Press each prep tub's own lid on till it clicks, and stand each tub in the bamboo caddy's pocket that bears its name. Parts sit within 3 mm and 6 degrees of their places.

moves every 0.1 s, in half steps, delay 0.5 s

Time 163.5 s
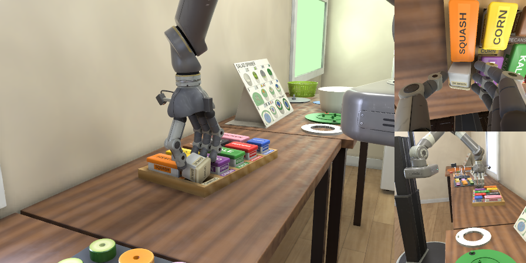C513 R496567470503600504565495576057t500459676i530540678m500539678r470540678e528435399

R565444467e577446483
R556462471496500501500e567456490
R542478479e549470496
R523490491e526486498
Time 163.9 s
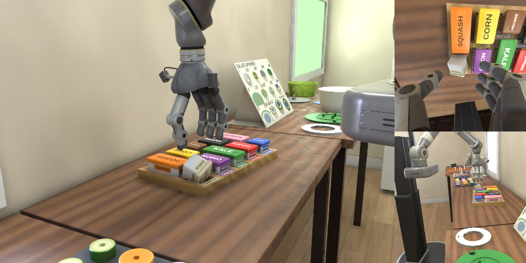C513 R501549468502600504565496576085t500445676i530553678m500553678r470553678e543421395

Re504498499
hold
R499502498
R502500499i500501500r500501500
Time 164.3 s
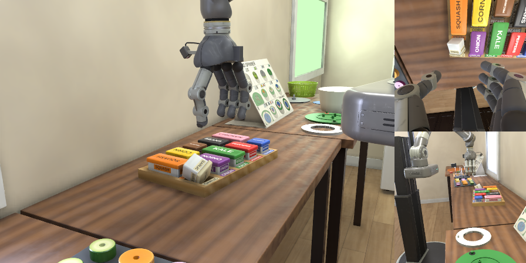C513 R512539462500600501565500576087t500444676i530554678m500554678r470554678e555412393

Rt500494502i500510501m500506501r500511501
R500500500t500482503i500531499m500517502r500530499
Rt500473502i500550492m500528501r500550491
Rt500471499i500548486m500529499r500548486
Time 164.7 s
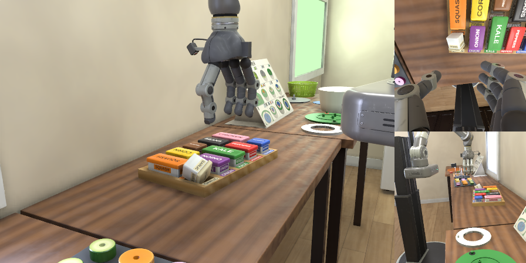C513 R515537460500600500565500576087t500444676i530554678m500554678r470554678e558410393

Ri500536483r500537483
Rt500488497i500521486m500509498r500521486
Ri500514490r500512490
hold
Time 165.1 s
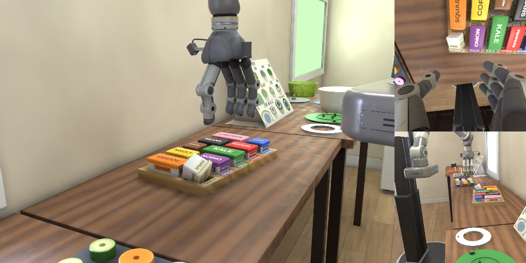C513 R515537460500600500565500576109t500433678i530574679m500566680r470574679e559410393

R496500501501500502500t500503500m500496500
R475504503513496508500t500512500m500488500
R454508504526494515500m500488500
R448510501531492519500t500510499m500489499
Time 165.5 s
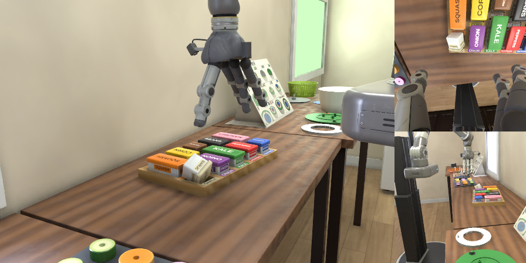C513 R515537460500600500565500576152t500409677i530619661m500590678r470620661e558410393

R450512502533492518500t500508499m500489499
R458516504533492518500t500507500m500489500
R462520503533492521500t500506500m500488500
R470524500533492521500t500507500m500487500
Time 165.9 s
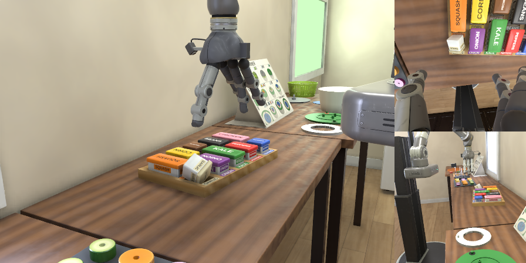C513 R513538461498600504564498577149t500412677i530625657m500585679r470619662e559411391

R477526499534492520500t500507499m500488500
R484526499533492518500t500508499m500488500
R489526495530492518500t500508499m500488500e491488539
R495530496530492518500t500509500m500488500e475502531
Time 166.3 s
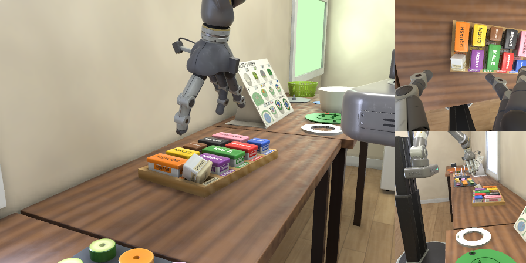C513 R500541462482594530560486579120t500425676i530625657m500568678r470619662e559415379

R498534494531492519500t500510500m500490500e455528503
R502538489531492519500t500510500m500495500e441554471
R508542487531490519500t500510500m500497500e435580441
R516546488531490519500t500510500m500498500e433600435
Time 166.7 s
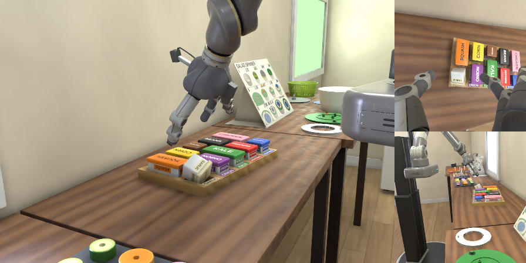C513 R495547462468581550557475578096t500433676i530625657m500553678r470619662e558415381

R520546490531490519500t500512500e433612440
R518534494522494513500t500503500i500499501m500493499r500505496e452588461
R509514498t500509499i500495504m500483497r500502498
Rt500502500i500500499m500498500r500505496
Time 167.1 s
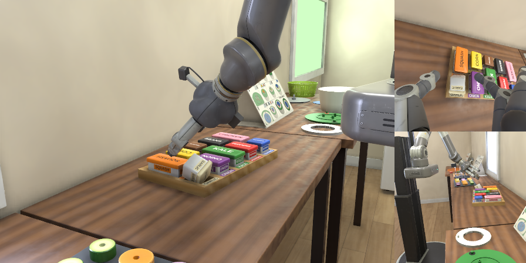C513 R495554461455562564557465574076t500443676i530625657m500543678r470619662e546426375

Rt500504500i500501499m500506501r500505496
Rr500505496
R500500500r500503497
R500500500
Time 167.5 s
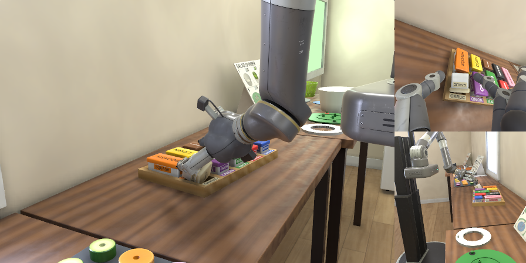C513 R498562459445543571557457570062t500453676i530624657m500538678r470620661e536443367

hold
R500504500r500503497
R503518508r500504496
R508530514
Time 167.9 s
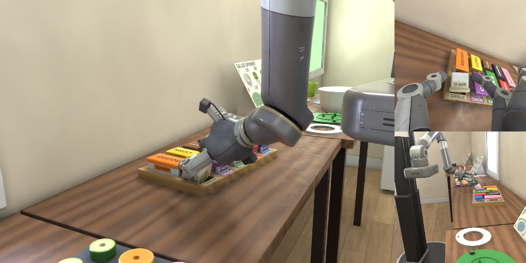C513 R498562459445543571557458570060t500457676i530624657m500540678r470624657e536443367

R508536514
R508534514r500503497
R505524511
R505516506
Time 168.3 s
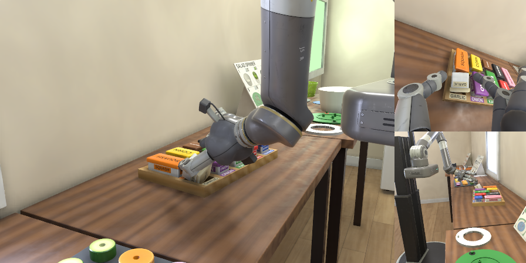C513 R498563459445543571558458570060t500457676i530624657m500541678r470622660e535445367

R504512505
R504510505r500503497
R502506503
hold
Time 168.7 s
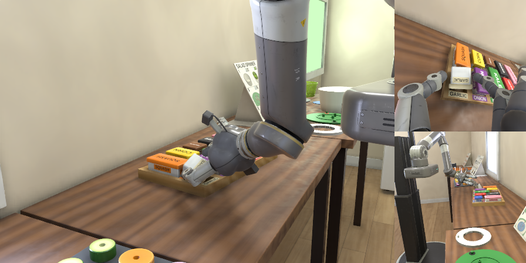C513 R500570462445543572558458570060t500457676i530624657m500541678r470622660e530453367

Rr500503497
Rt500505500m500495500r500505496
Rt500512500m500488500
Rt500508500m500493500
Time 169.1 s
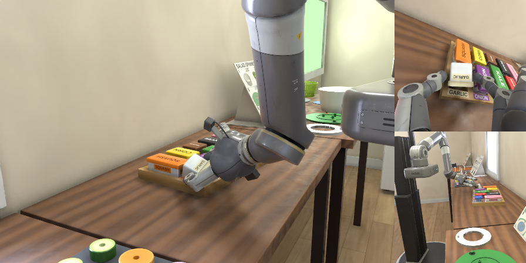C513 R501573464445543571557458570060t500457676i530624657m500541678r470620661e528457367

Rt500506499i500498502m500492498r500502498
Rt500510497i500493506m500482494r500498502
Rt500518494i500493506m500470489r500494505
Rt500518494i500492506m500470489r500492506
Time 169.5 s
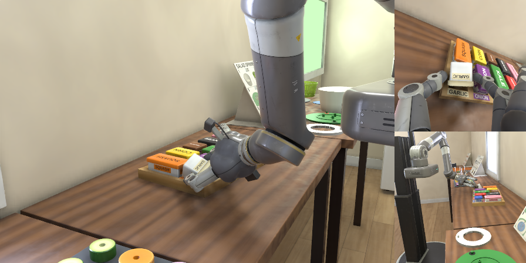C513 R501573464445543571557458570056t500459676i530624657m500539678r470620661e528457367

Rt500520494i500492506m500468489r500491507
Ri500492506r500492506
Ri500492505r500492505
Ri500492505r500496502
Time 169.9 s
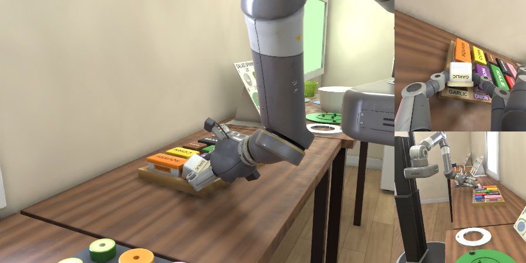C513 R501573464445543571557458570044t500465675i530619662m500533677r470620662e528457367

R500496500i500492505r500498501
R500488500i500492505r500495503
R499478498i500493504r500493504
R495466494
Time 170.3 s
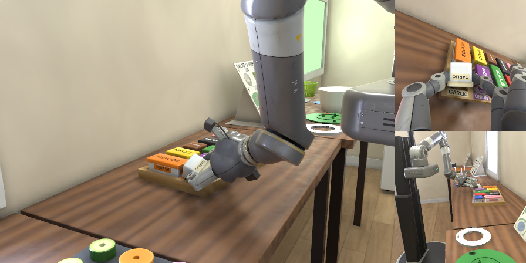C513 R501573464445543571557458570043t500466675i530610668m500533677r470609669e528457367

R491462487502498496500
R481470477507492485500r500497501
R472480469508488474500
R469484468509486468500i500499500r500497501
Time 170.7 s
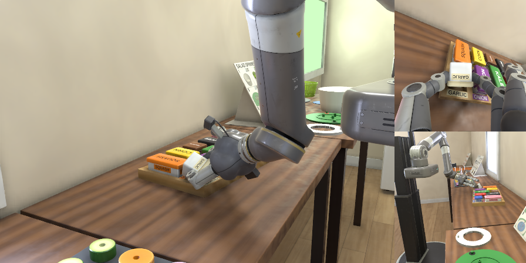C513 R501571464445543571557458570043t500466675i530601674m500533677r470603673e529454368

R470486470508486467500r500496501
R473490470508486467500i500498500
R474494472509484468500i500497501r500498501
R475498473511484467500
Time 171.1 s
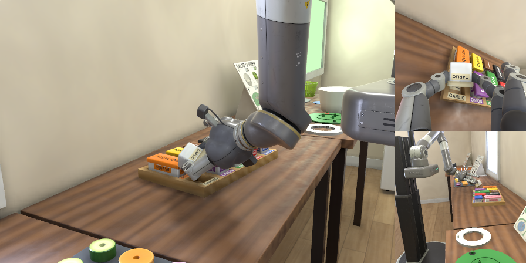C513 R497564459446547570548449571043t500466675i530599675m500533677r470599675e536443368

R476498478510486466500e526500471
R479498478508486467500
R481498481509484468500
R483498483510484470500e515508477
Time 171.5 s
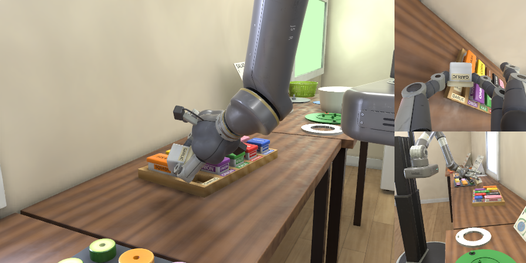C513 R490562452451555568525435571043t500466675i530596676m500533677r470595676e543435366

R484498485509486471500e504492505
R487502485507488472500e488472544
R487504489509486468500e475464568
R488504491510484466500
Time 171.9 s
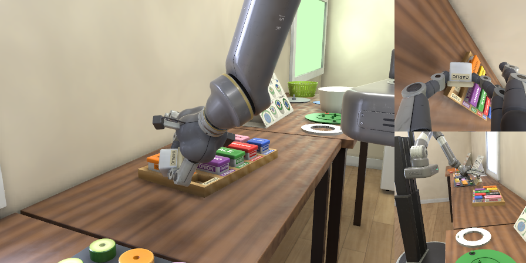C513 R486562447458562567500427568043t500466675i530595676m500533677r470595676e548436360

R490508490508484467500
R491510492508484467500
R491510494508486467500
R493510498510486466500
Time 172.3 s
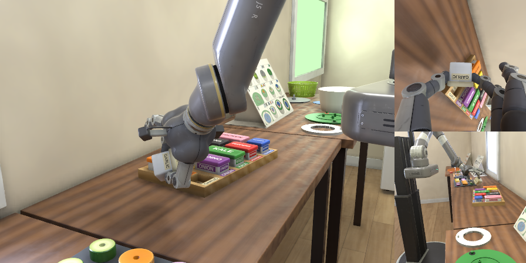C513 R483563444466566567476425562043t500466675i530595676m500533677r470595676e546432367

R496510498510484466500
R499510498508484467500
R497510500509486468500
R497512500509486468500
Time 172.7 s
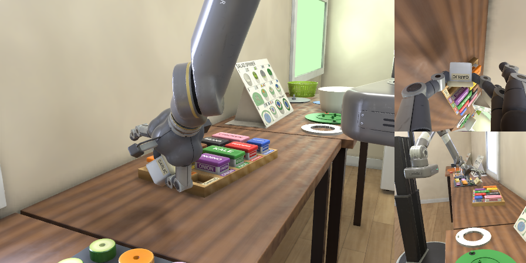C513 R481565442475569568451431553043t500466675i530595676m500533677r470595676e541430378

R499512498508484467500
R499512498508484467500
R497510500509486468500
R497512500509486468500
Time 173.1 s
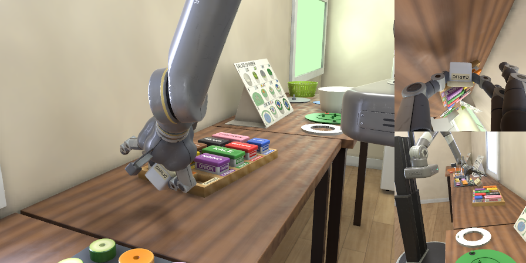C513 R480567442485569571429443541043t500466675i530595676m500533677r470595676e536432384

R498512497509484468500e478530501
R499512498511484467500e479532495
R499512498511486467500
R499512498509486468500
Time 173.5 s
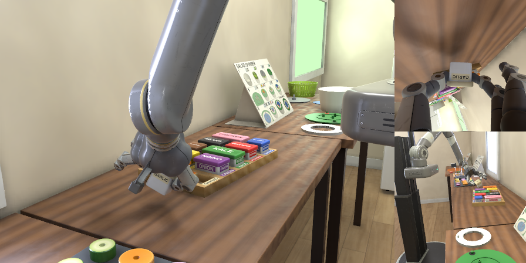C513 R480570442494567574412461528043t500466675i530595676m500533677r470595676e530436388

R499512498509484468500
R499510498507488475500
hold
R500500500
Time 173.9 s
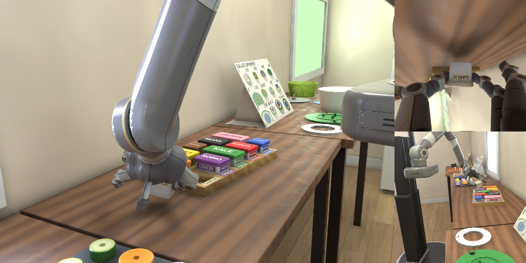C513 R480573441501562579403483515043t500466675i530595676m500533677r470595676e526443388

hold
hold
hold
R503506500501500504500
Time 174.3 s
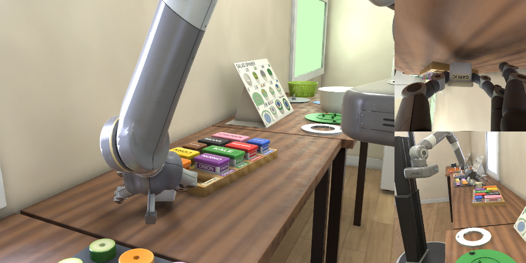C513 R479575441505557582400500506043t500466675i530595676m500533677r470595676e522448389

R503510500500500507500
R503512500500500507500
R503512500500500507500
R503514500
R501512502t500515496m500476493
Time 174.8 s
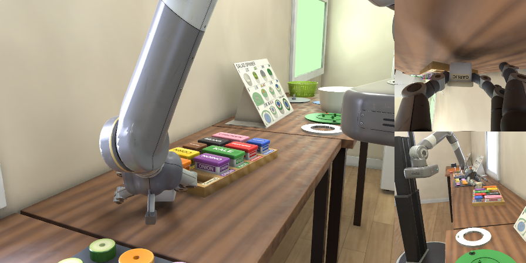C513 R479575441505557582400499506043t500466675i530595676m500533677r470595676e523448388

Rt500505499m500492499
R500502500t500499500m500501500
Rt500498500m500502500
Rt500497500m500502499
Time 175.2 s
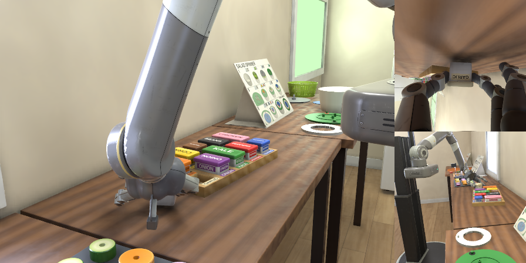C513 R480578441502557582400494506043t500466675i530595676m500533677r470595676e522449387

Rt500496500m500503500
Rt500492500i500514492m500507500r500515492
Rt500493501i500517491r500517491
Ri500517490r500517490
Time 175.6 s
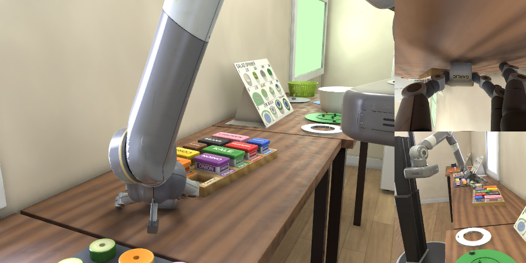C513 R480579441502557582400494506047t500465675i530595676m500535678r470595676e522451387

Ri500515490r500516489
R500496497t500498500i500513490r500513490
R500484490i500510492r500509492
R500472480i500506495r500504496
